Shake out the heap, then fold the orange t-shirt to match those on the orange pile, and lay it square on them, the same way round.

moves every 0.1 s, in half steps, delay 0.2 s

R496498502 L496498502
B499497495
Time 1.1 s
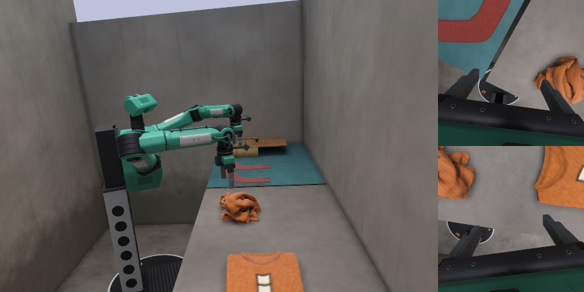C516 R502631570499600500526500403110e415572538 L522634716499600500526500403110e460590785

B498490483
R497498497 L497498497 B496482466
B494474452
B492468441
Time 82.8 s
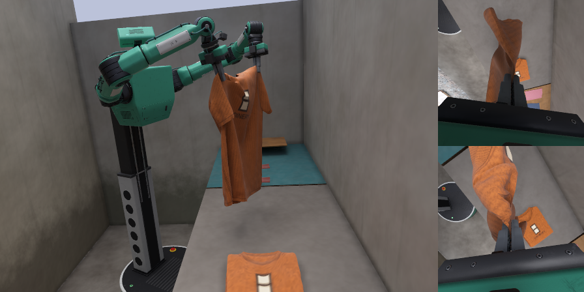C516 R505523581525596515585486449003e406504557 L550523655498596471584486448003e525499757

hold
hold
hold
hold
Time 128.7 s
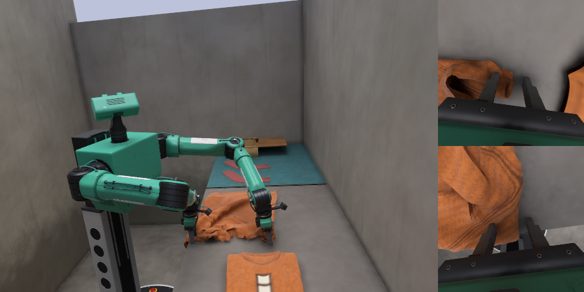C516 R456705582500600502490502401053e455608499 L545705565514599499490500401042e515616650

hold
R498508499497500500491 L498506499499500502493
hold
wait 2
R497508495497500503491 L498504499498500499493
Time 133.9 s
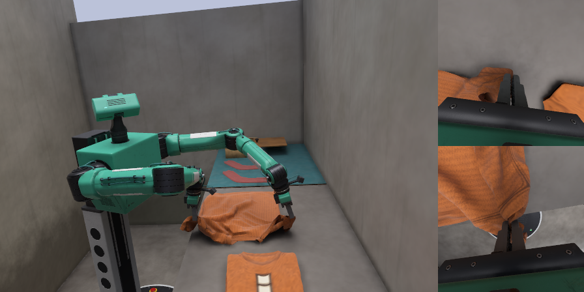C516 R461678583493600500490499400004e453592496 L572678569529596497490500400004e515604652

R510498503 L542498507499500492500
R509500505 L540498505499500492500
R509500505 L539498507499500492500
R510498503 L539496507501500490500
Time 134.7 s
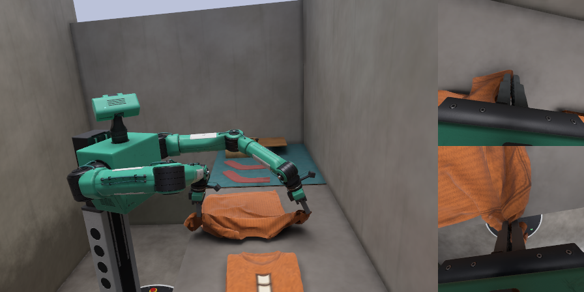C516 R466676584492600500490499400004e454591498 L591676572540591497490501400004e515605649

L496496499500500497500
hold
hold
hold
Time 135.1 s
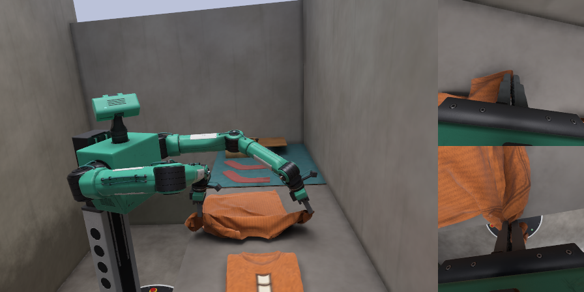C516 R466676585492600500490499400004e454591498 L593676572542591496490500400004e515606648

hold
hold
L497496500500500500500
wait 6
R494496482 L501496480500500497500
R494496464 L507494461500500494500
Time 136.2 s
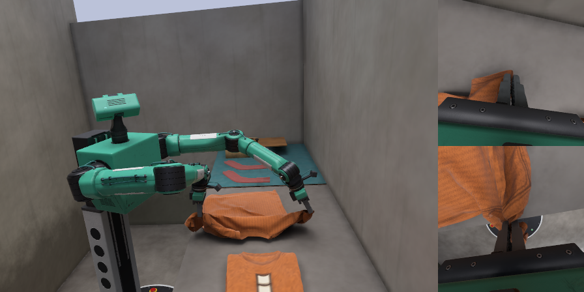C516 R466676585492600500490499400004e454592498 L593676572542591496490500400004e515606648

R495494454 L507492451499500492500
R492494454502500501500 L508492454499500492500
R492494459 L509492458499500492500
R493498462e480496468 L510496461499500492500
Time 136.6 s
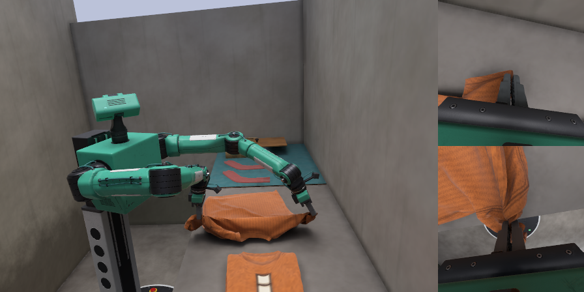C516 R466675577492600501490500400004e451591493 L595675564546589496490500400004e515607642

R497522479e493508486 L505522478
R501548496 L503548497
R503562505 L503560505
R504560508 L501560508
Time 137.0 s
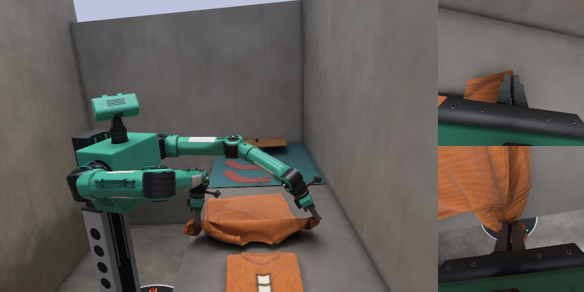C516 R465679571491600501490500400004e448591486 L597679558549587496491500400004e513609633

R501552514 L500550516
R503542521 L501540524
R504538527 L501534527
R506536526e517524533 L501536527
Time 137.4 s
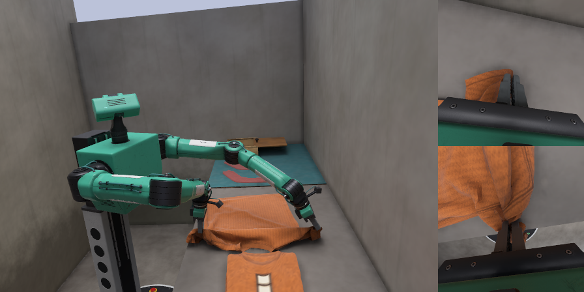C516 R466691573491600501490500400004e450600489 L598691560549587495490500400004e513616632

R506538526 L501536527
R506536524 L501534527
R501522514 L500522516
hold
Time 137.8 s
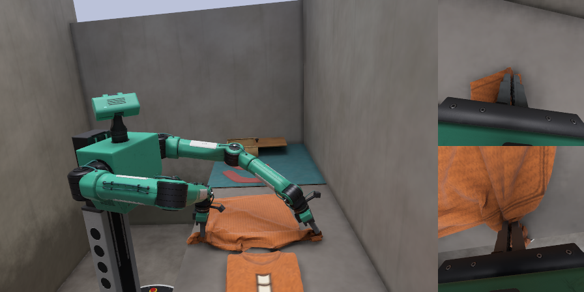C516 R468700579491600501490500400004e454605496 L599700566549587495490500400004e513620635

hold
hold
R497500500
R497500503
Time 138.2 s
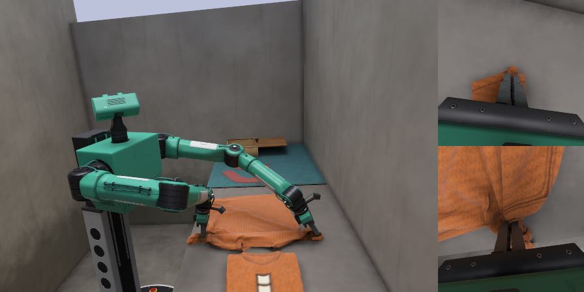C516 R468701580491600501490500400004e455607498 L599701567549587495490500400004e513621636

hold
hold
hold
R497498500500500500522 L497498500500500500522
hold
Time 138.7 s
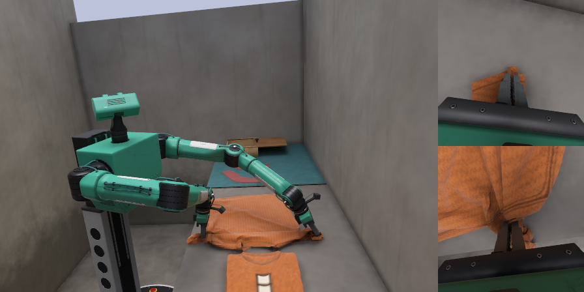C516 R468702581491600501490500400004e455608498 L599701567549587495490500400004e513621636

hold
hold
hold
hold
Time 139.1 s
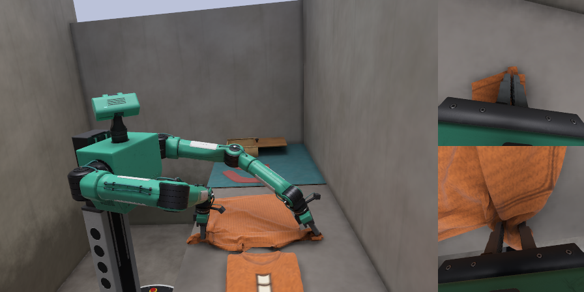C516 R468702581491600501490500400026e455608498 L599701567549587495490500400004e513622636

hold
hold
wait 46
R497498497 L494496500
hold
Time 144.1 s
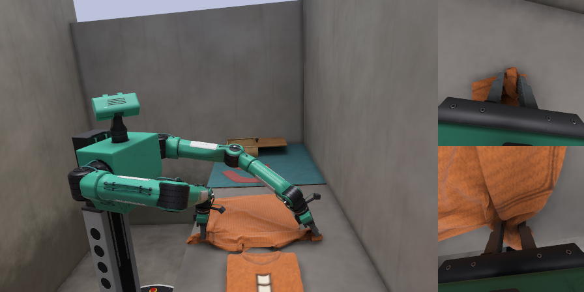C516 R468702581491600501490500400026e455608498 L599702567549587495490500400026e513622636

hold
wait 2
R497470500 L489468501500500500503
R499440502500500500504 L483438501500502500504
R499428502 L480424502
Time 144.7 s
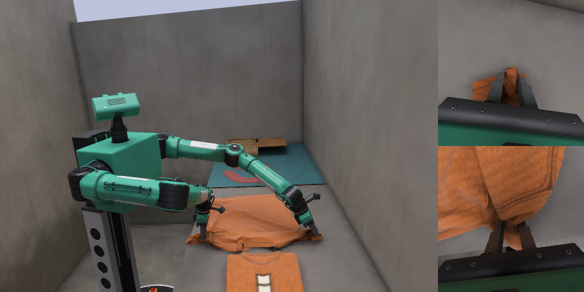C516 R468701581491600501490500400026e455608498 L599701568549587495490500400026e513621636

R497430500500500500509e494460492 L476428503500500500505
R502430494e490456487 L461428514500500506500
R505428488500500500505e487456484 L444428526501500511505
R506428487 L436426532501500514500
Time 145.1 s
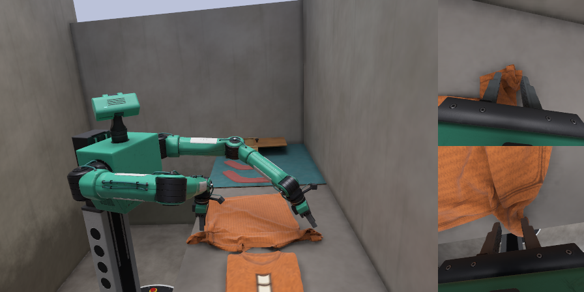C516 R468690581491600501490500400035e454599496 L596689568549587495489500401035e515612644

R506428487500500500505 L435428534503500515505
R504428485 L435428534503500515500e495454546
R503434487 L439434529503500515500
R502458491 L460456519501500511500
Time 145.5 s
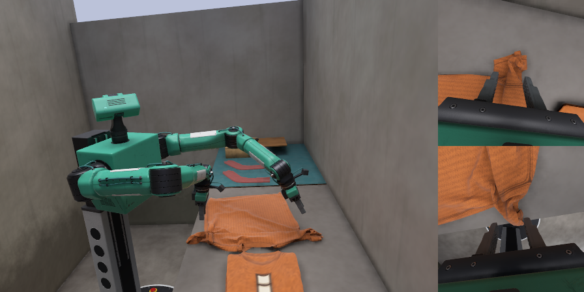C516 R470672578491600501490500400045e451590493 L583672575541591496490500401045e515602657

hold
hold
hold
hold
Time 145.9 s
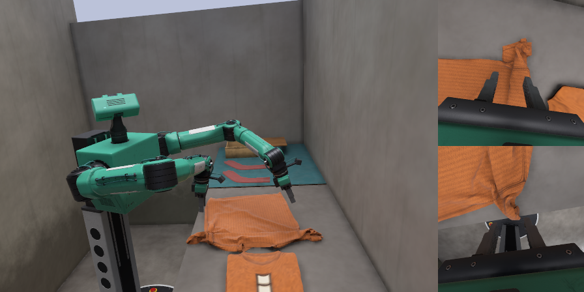C516 R471663577491600501490500400045e449585490 L575663579534594496489500401045e514596664

hold
R494498500
hold
hold
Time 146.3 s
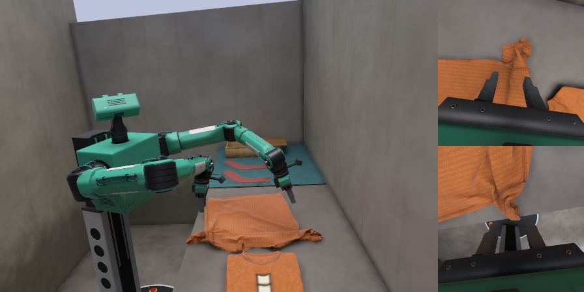C516 R471663577491600501490500400045e449585491 L575663579534594496489500401045e514596664

hold
R497498497
R497498495 B500501501
R496498492 B499502502
R496498489500502500500 B499503503
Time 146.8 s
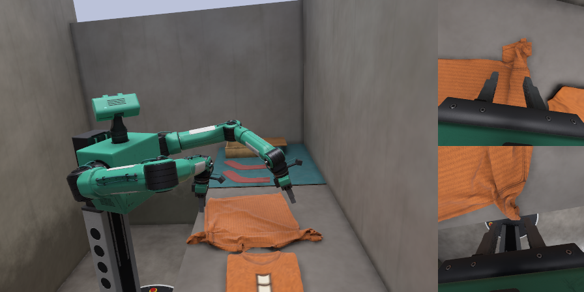C516 R471663577491600501490500400045e449585491 L575663579534594496489500401045e514596664

R495498485 B498504504
R494500482500502500500 B498505505
R494500479 B497506505
R495498475500502500500 B497507506
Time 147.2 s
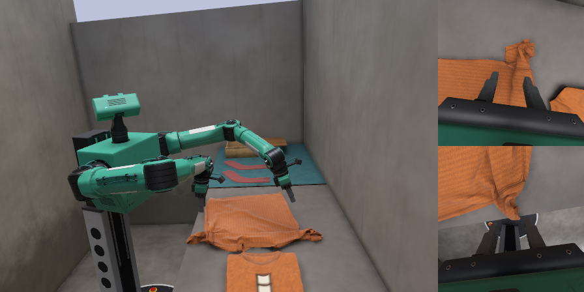C516 R471663576491600501490500400045e449585490 L575663582534594497490500400045e513596666

R495498472500504500500 B497508507
R495498469500504500500 B497509509
R493498465500504500500e481496473 L497498500 B496510509
R491498464498504499500 B495511510
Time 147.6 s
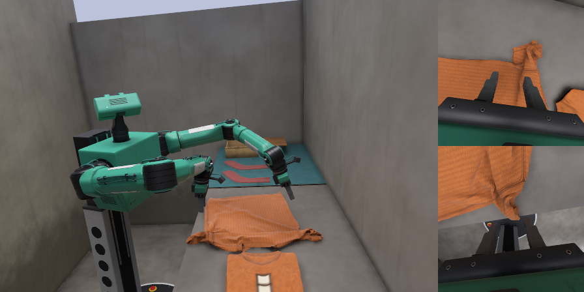C516 R471663576491600501490500400045e448586490 L575663589534594497492500400045e512596672

R491498461498504499500 B495511511
R492498459500504500500 B495512511
R492498457500504500500 B495513512
R492500454500506500500 B495514512
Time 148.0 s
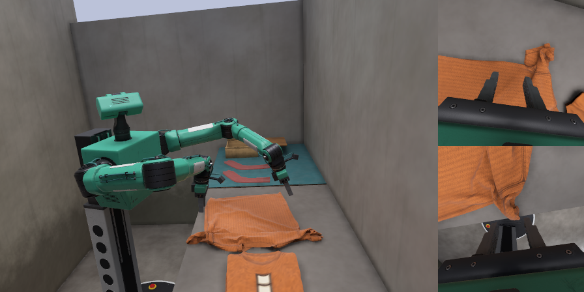C516 R471663576491600501490500400045e447584491 L576663599534594498495500400045e510596681

R492500454500506500500 B495514513
R490498450500504500500 B494514513
R490498450500504500500e466498460 B493514514
R492498448500506500500 B494515514
